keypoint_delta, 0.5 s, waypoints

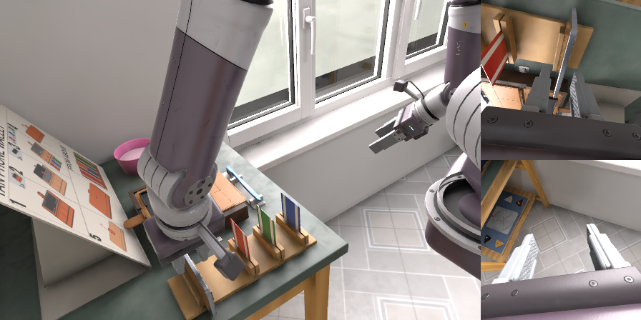R 319 508 783, -61 71 35, 49 -1 87, 69. L -128 404 345, -18 94 29, -85 0 -52, 30. Base. Camera 499, -7 56 83, 99 12 0

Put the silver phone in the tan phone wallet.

R500500500497500496502500504 L495523509499500502499500502 B500500500
